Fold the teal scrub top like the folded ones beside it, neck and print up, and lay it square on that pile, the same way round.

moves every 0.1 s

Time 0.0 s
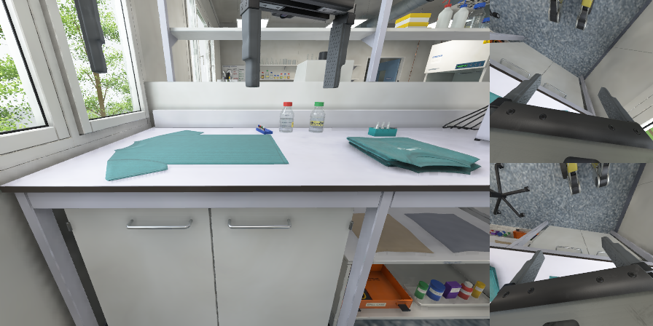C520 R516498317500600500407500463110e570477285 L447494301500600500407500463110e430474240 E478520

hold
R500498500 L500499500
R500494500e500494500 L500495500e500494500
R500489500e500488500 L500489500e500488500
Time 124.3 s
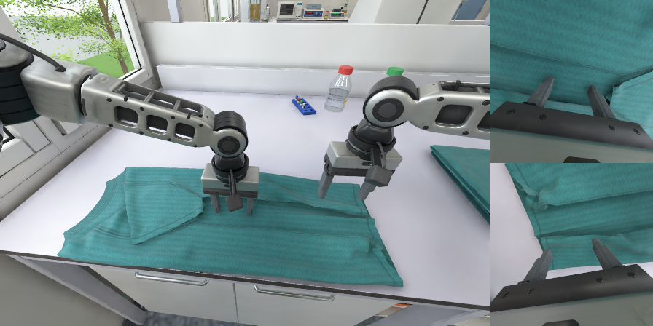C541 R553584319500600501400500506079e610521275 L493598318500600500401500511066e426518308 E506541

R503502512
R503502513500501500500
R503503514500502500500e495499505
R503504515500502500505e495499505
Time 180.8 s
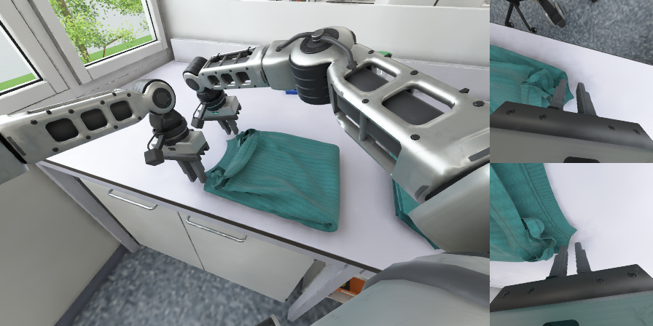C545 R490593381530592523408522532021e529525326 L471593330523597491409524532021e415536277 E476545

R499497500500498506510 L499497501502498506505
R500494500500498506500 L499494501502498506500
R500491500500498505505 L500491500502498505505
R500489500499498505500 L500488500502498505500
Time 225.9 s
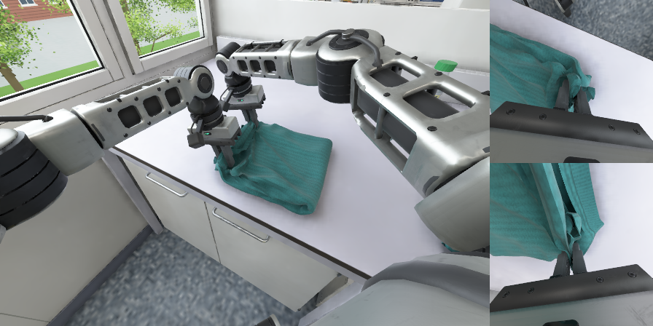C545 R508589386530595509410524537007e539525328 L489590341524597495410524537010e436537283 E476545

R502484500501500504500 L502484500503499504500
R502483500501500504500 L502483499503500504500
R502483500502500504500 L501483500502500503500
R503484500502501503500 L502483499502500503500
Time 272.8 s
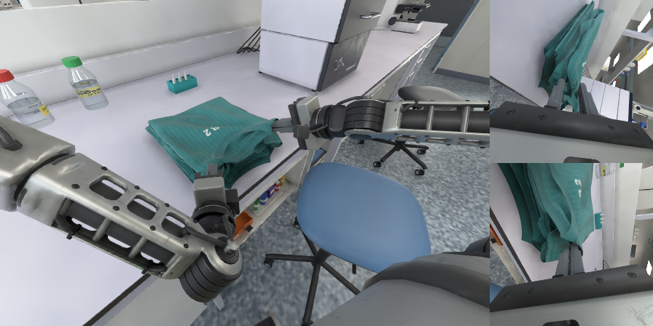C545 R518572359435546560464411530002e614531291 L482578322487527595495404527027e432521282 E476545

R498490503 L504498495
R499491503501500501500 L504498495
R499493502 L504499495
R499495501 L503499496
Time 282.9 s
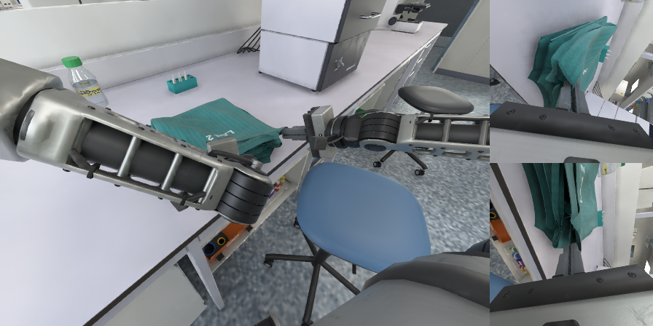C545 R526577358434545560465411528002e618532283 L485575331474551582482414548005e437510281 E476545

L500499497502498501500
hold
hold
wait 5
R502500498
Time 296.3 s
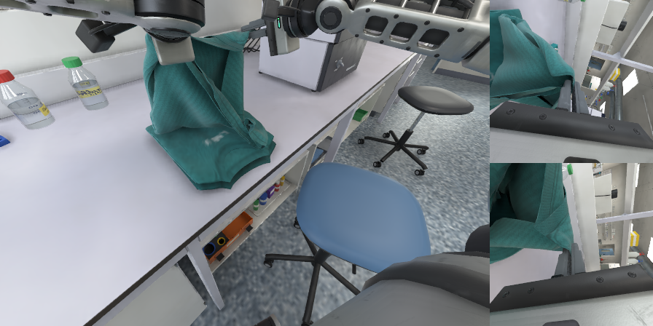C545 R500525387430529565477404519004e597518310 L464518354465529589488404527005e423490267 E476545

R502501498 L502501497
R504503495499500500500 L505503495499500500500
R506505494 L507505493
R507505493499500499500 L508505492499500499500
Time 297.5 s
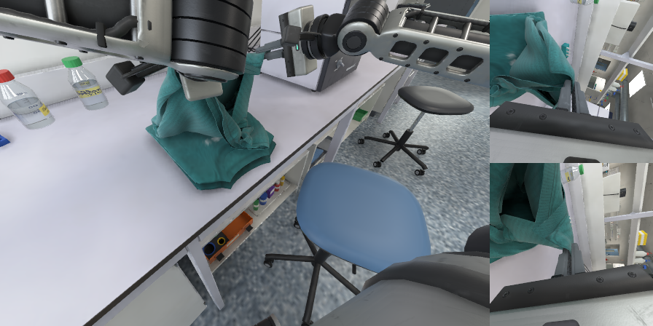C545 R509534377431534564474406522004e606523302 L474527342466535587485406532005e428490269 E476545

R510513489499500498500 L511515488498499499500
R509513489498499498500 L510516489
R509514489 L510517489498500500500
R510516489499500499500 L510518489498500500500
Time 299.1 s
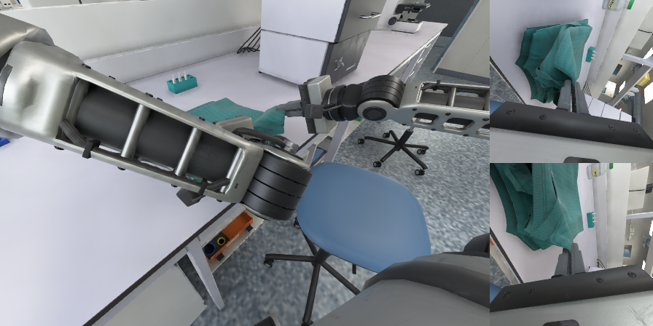C545 R522564362434544561466410528004e616531287 L488562327467544583481410540005e442504279 E476545

R500516500 L503518496
R501515500499500500500 L503517497499500500500
R501515500 L503516498e507507503
R500514500500500499500 L502515498e507505502
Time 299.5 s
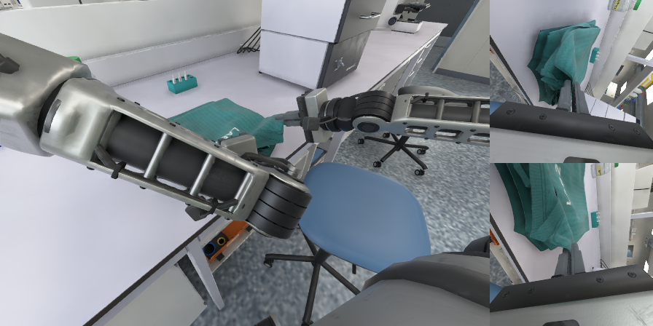C545 R522570362434545560466411529004e616531288 L490569325467545583481411541005e445508281 E476545

R500512500 L501514498
R500511499 L501512498
R500510499499500500500 L501510498499500499500
R500509500 L501509499
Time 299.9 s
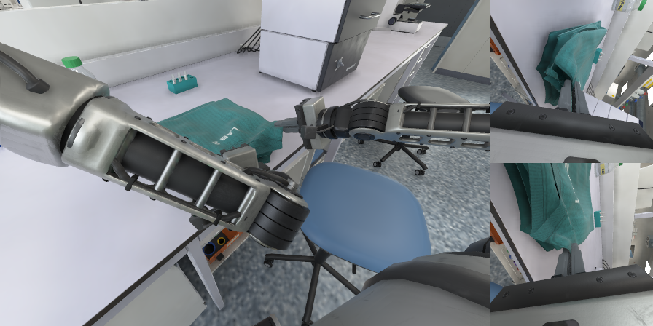C545 R522575362434545560465411529004e615531289 L490574325468546583480411541005e447511282 E476545

L500506500
L500502500
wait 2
R500500500
L500500500500500501509
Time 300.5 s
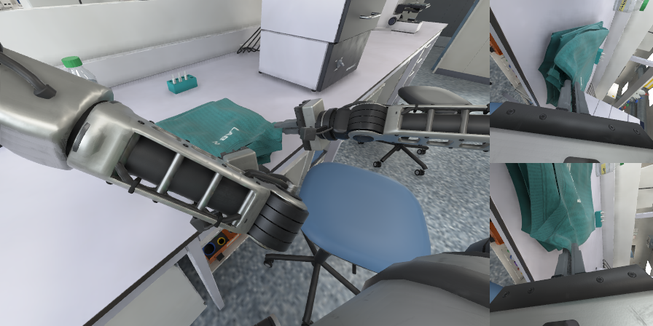C545 R522576362434545560465411529004e615532289 L490575325468546583480411542005e447512282 E476545

hold
L500501501500500500510
hold
L501500500501500500508
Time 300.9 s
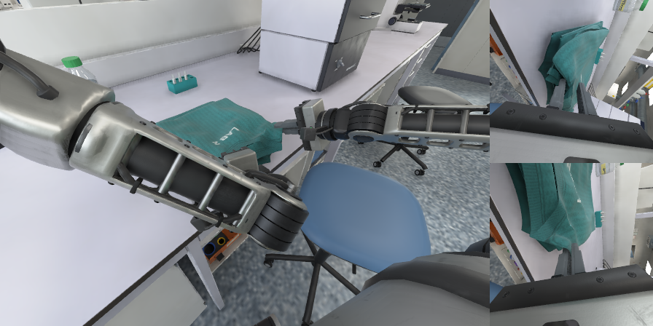C545 R522576362434545560465411529004e615532289 L490575325467546583481411541031e447512282 E476545

hold
hold
L501501498
L503501496
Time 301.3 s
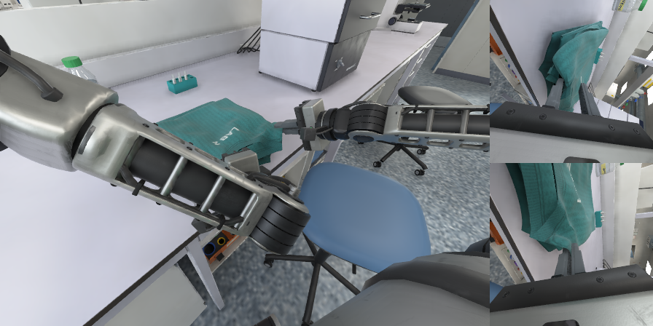C545 R522576362434545560465411529004e615532289 L491575324467545583481411541031e448512282 E476545

L505500494
L507500492
L507500491
L506500490
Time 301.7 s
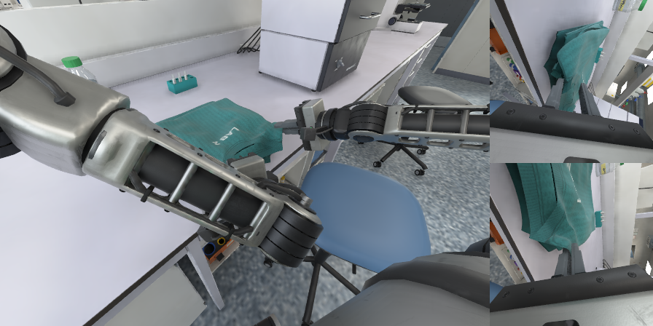C545 R522576362434545560465411529004e615532289 L493575321467545583481411541031e450513282 E476545

L506500489
L505500489
L503501489
L502501488e500508502
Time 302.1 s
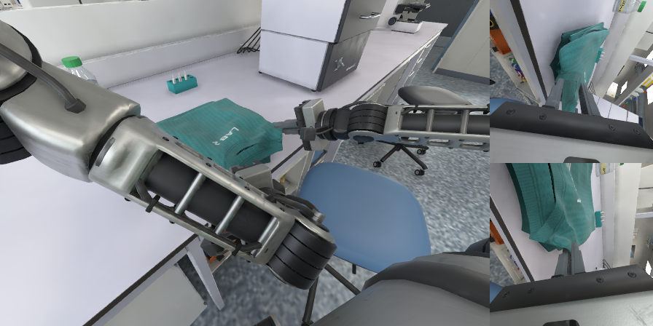C545 R522576362434545560465411529004e615532289 L495575316467545583481411541031e452513282 E476545

L502502487e498512503
L501502486e500511502
L500502486e500512502
L500502485e500514502
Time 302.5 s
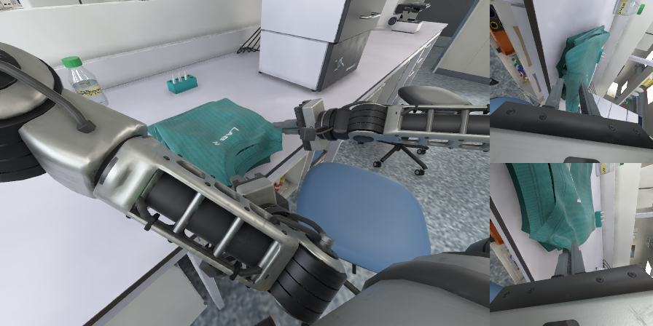C545 R522576362434545560465411529004e615532289 L496576310467545583481411541031e452519283 E476545

L499502486e498513502
L499503488e501511501
L499501493e499506501
hold
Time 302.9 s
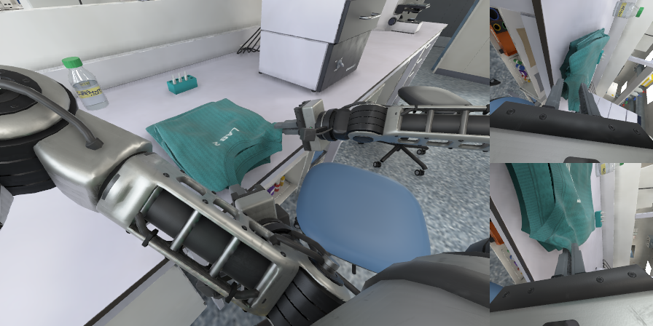C545 R522576362434545560465411529004e615531289 L495577305467545583481411541031e452523284 E476545

hold
hold
hold
L500501500500500500503
L498503501
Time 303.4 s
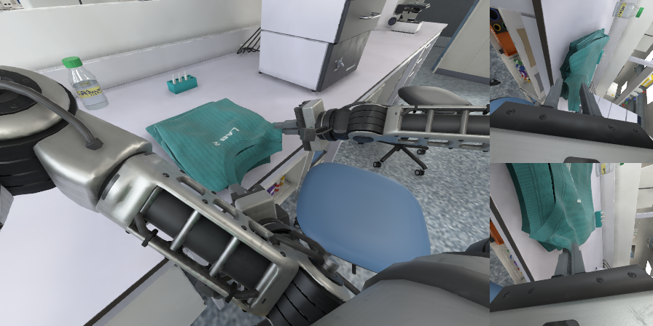C545 R522576362434545560465411529004e615532289 L495577306467545583481411541034e452523284 E476545

L497504502
L496504502500500500505
L496504502
L496504502
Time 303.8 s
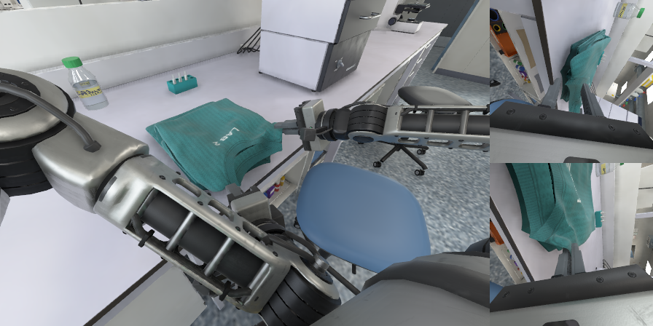C545 R522576362434545560465411529004e615532289 L494579306467545583481411541039e451524284 E476545

L496504503
L496503503499500500506
L496503503
L497503503
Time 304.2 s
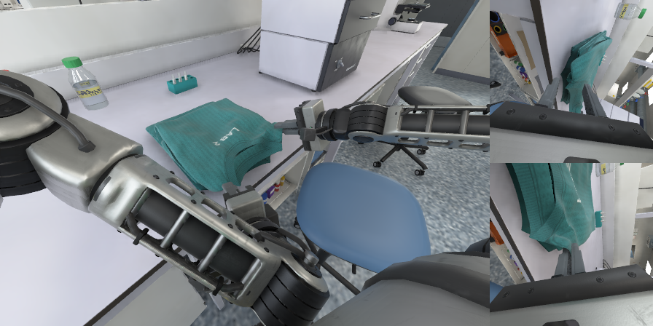C545 R522576362434545560465411529004e615532289 L492581308467546583481411542045e449524284 E476545

L497504503
L496504503
L496503503
L497503503500500500505
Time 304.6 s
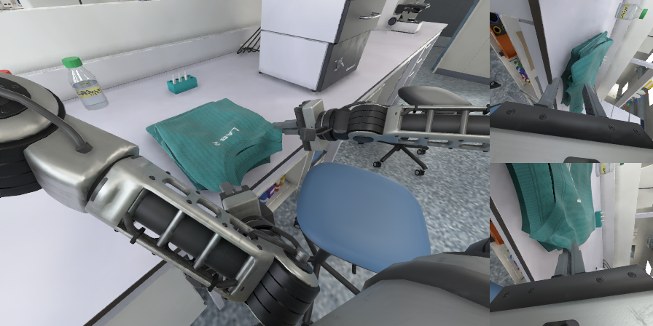C545 R522576362434545560465411529004e615532289 L490582309467546583481411542048e448524284 E476545

L497503503
L496503504
L496503504
L497503504
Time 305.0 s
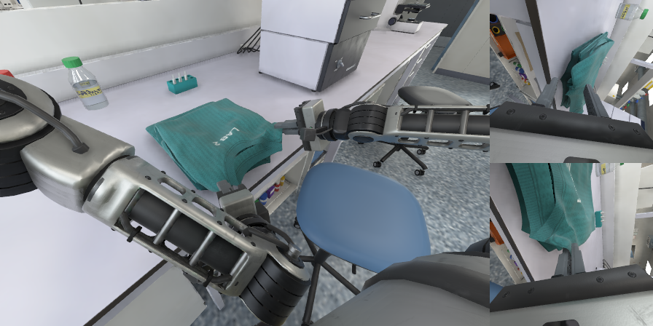C545 R522576362434545560465411529004e615532289 L489583311467546583481411541050e446524284 E476545

L497502503
L496502503
L496502504
L497502505
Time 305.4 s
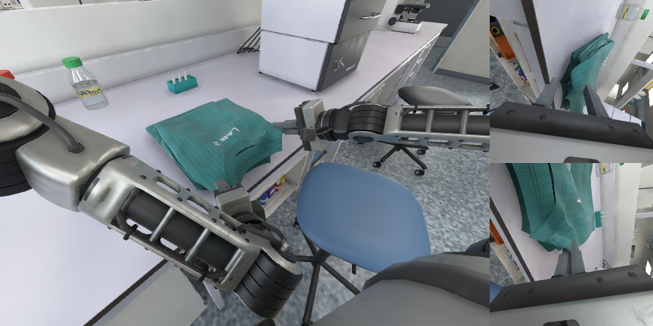C545 R522576362434545560465411529004e615532289 L487584312467546583481411541050e445524284 E476545

L498502505
L497502504
L497502504
L497502505
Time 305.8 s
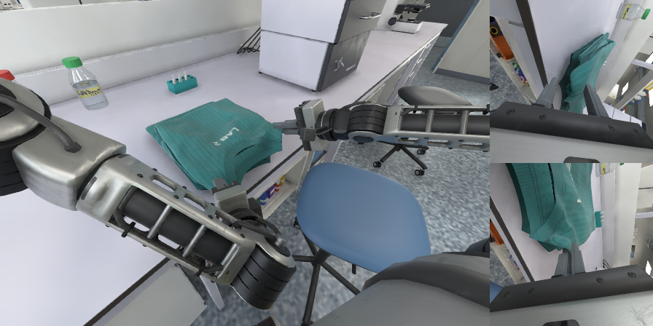C545 R522576362434545560465411529004e615532289 L486585314467545583481411541050e444524284 E476545

L498502505
L498502505
L497501505
L497501505
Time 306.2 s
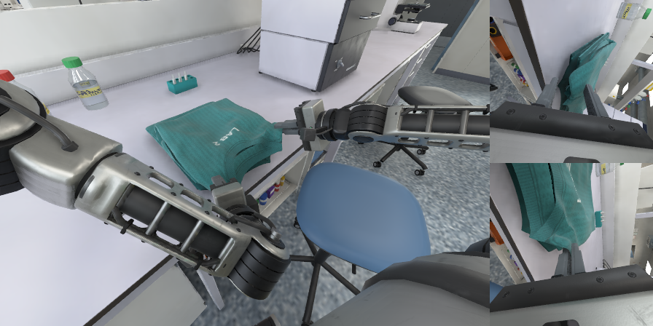C545 R522576362434545560465411529004e615532289 L485586316467546583481411542050e442524284 E476545

L498501505
L499501505
L499501504
hold
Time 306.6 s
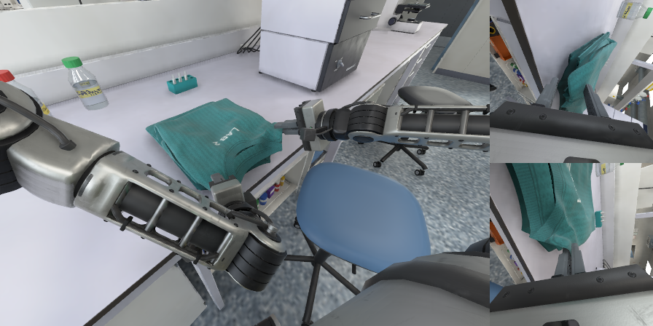C545 R522576362434545560465411529004e615532289 L485586318467546583481411541050e442524284 E476545

L499500501
hold
L500500500
L500501501
L500502503
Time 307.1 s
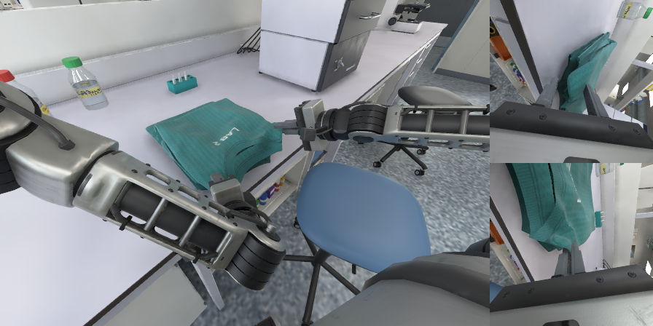C545 R522576362434545560465411529004e615532289 L484586319467546583481411541050e441524284 E476545

L500503504
L500503505
L500502505
L499501506
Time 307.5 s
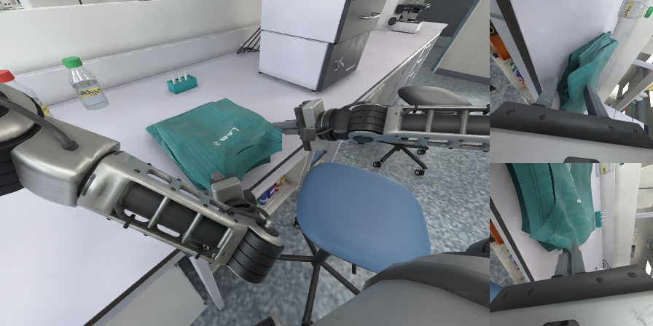C545 R522576362434545560465411529004e615532289 L484588321467546583481411541050e441525284 E476545

L498501506
L497501507
L497500507
L496499508e500495499
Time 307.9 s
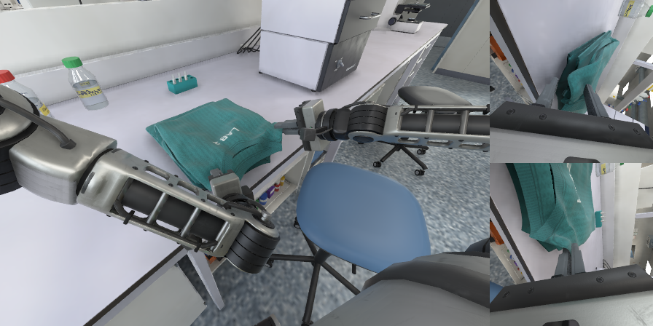C545 R522576362434545560465411529004e615532289 L483588323467546583481411542050e440525284 E476545

L495499508e498495499
L496499507
L496499506500500500496
L497498504
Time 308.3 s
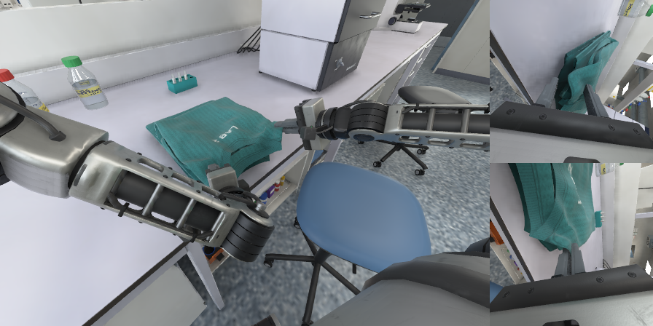C545 R522575362434545560465411529004e615532289 L482587326467546583481411542046e439522283 E476545

L498496502501500500495
L499494501
L500493500500500500495
L500493499
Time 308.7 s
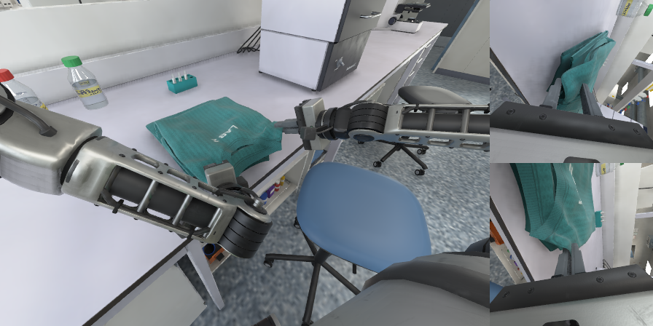C545 R522575362434545560465411529004e615531289 L481584327467545583481411541036e438521283 E476545

L500495499500500500493
L500497500
L500498500
hold
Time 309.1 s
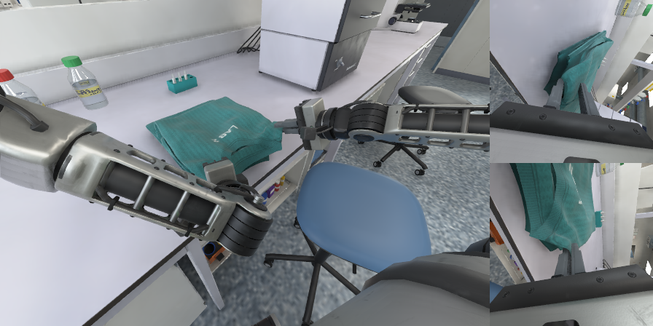C545 R522575362434545560465411529004e615531289 L481583327467545583481411541029e438520283 E476545

hold
L500500500500500500490
L500500500500500500490
hold
hold
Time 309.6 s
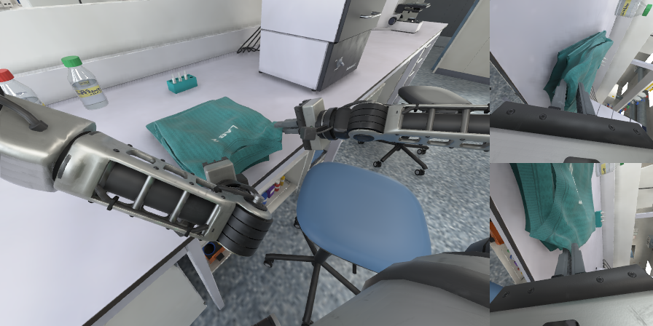C545 R522575362434545560465411529004e615531289 L481583326467545583481411541019e438520283 E476545

L500500500500500500494
L500500499
L500500499500500500495
hold
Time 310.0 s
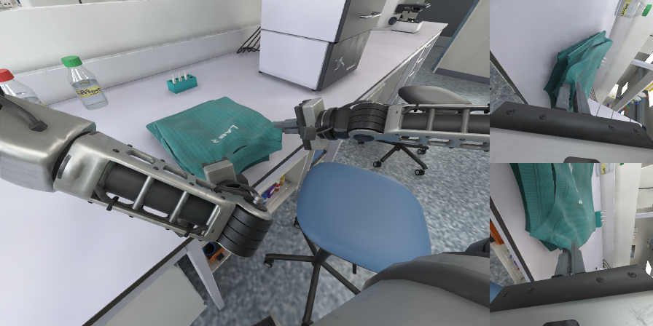C545 R522575362434545560465411529004e615531289 L481583326467545583481411541008e438520283 E476545

hold
L500500499
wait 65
R499498501 L500496500
R498495502 L499492501
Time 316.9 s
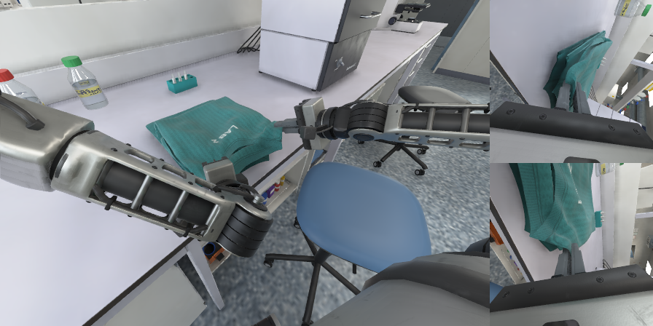C545 R522575362434545560465411529004e615531289 L481582326467545583481411541008e437520283 E476545

R498492502501500500500 L498489502501500501500
R498491503 L497486502
R498490503501500501500 L497484503
R497488503 L496482503501499500500
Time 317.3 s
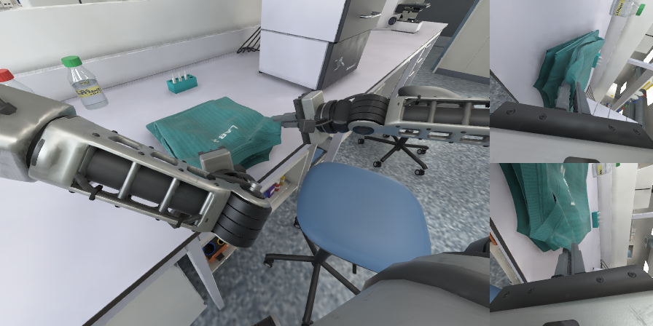C545 R521571364434544560466410528004e615531290 L480575327467544583482410540008e435516282 E476545

R496487504501500501500 L496482503
R496487504501500501500 L497481503502500501500e496486497
R497487504501501501500 L497481503e497484496
R497488504501501501500 L497482503
